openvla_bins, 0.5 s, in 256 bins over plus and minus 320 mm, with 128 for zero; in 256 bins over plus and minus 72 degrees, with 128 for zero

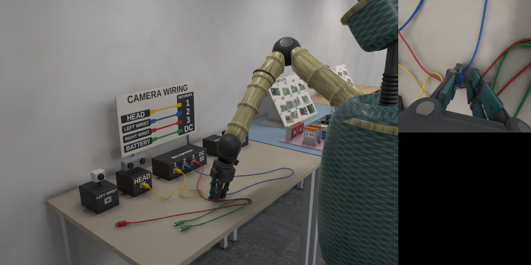R 75 240 1356, -14 82 56, 48 55 -68, 21. Base. Camera 1485, -3 -95 -30

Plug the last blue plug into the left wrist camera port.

124 127 135 121 130 124 48 128 128 128
